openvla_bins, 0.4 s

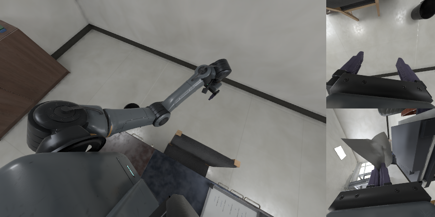R 250 1058 78, -37 90 -21, 4 25 97, 6. L 263 -103 689, 0 36 93, -65 -71 28, 94. Base. Head 50 69. Camera 1656, 0 -36 -93

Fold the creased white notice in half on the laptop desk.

135 100 100 130 130 127 0 128 128 128 128 128 128 255 128 128 128 128 128
